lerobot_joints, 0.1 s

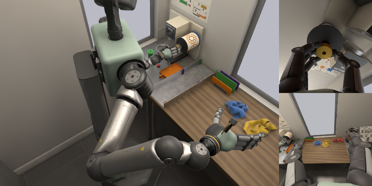R joints 110 136 -67 118 -58 41 171, 319 -553 673, 90 32 -29, 33 -94 -3, 126, tips 0 -75 145, 23 74 147, 0 74 147, -23 74 147. L joints 6 42 -52 75 59 -6 -15, 607 442 214, 96 27 5, -23 89 -39, 36, tips 0 24 144, 23 -18 145, 0 -30 147, -23 -17 145. Torso joints 941. Base. Camera -100 -846 1317, 18 64 -75, 95 -32 -4
{"right_j1.pos": 109.7, "right_j2.pos": 136.4, "right_j3.pos": -67.1, "right_j4.pos": 118.5, "right_j5.pos": -58.4, "right_j6.pos": 40.9, "right_j7.pos": 171.3, "right_grip.pos": 100, "right_thumb_x.pos": 0.0, "right_thumb_y.pos": -75.3, "right_thumb_z.pos": 145.1, "right_index_x.pos": 23.0, "right_index_y.pos": 73.6, "right_index_z.pos": 146.7, "right_middle_x.pos": 0.0, "right_middle_y.pos": 73.6, "right_middle_z.pos": 146.7, "right_ring_x.pos": -23.0, "right_ring_y.pos": 73.6, "right_ring_z.pos": 146.7, "left_j1.pos": 6.5, "left_j2.pos": 42.0, "left_j3.pos": -51.6, "left_j4.pos": 75.3, "left_j5.pos": 59.2, "left_j6.pos": -5.7, "left_j7.pos": -14.8, "left_grip.pos": 29, "left_thumb_x.pos": 0.0, "left_thumb_y.pos": 24.3, "left_thumb_z.pos": 144.1, "left_index_x.pos": 23.0, "left_index_y.pos": -17.9, "left_index_z.pos": 145.0, "left_middle_x.pos": 0.0, "left_middle_y.pos": -29.6, "left_middle_z.pos": 147.4, "left_ring_x.pos": -23.0, "left_ring_y.pos": -16.7, "left_ring_z.pos": 144.7, "t1.pos": 941.0, "forward.pos": 0.0, "left.pos": 0.0, "turn_left.pos": 0.0}

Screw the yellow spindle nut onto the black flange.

{"right_j1.pos": 109.7, "right_j2.pos": 136.2, "right_j3.pos": -66.9, "right_j4.pos": 118.5, "right_j5.pos": -58.4, "right_j6.pos": 40.8, "right_j7.pos": 171.5, "right_grip.pos": 100, "right_thumb_x.pos": 0.0, "right_thumb_y.pos": -75.3, "right_thumb_z.pos": 145.1, "right_index_x.pos": 23.0, "right_index_y.pos": 73.6, "right_index_z.pos": 146.7, "right_middle_x.pos": 0.0, "right_middle_y.pos": 73.6, "right_middle_z.pos": 146.8, "right_ring_x.pos": -23.0, "right_ring_y.pos": 73.6, "right_ring_z.pos": 146.8, "left_j1.pos": 9.7, "left_j2.pos": 43.6, "left_j3.pos": -57.8, "left_j4.pos": 74.6, "left_j5.pos": 61.7, "left_j6.pos": -8.6, "left_j7.pos": -35.5, "left_grip.pos": 17, "left_thumb_x.pos": 0.0, "left_thumb_y.pos": 3.3, "left_thumb_z.pos": 136.2, "left_index_x.pos": 23.0, "left_index_y.pos": -8.8, "left_index_z.pos": 142.4, "left_middle_x.pos": 0.0, "left_middle_y.pos": -5.9, "left_middle_z.pos": 140.6, "left_ring_x.pos": -23.0, "left_ring_y.pos": -9.8, "left_ring_z.pos": 142.7, "t1.pos": 939.8, "forward.pos": 0.0, "left.pos": 0.0, "turn_left.pos": 0.0}
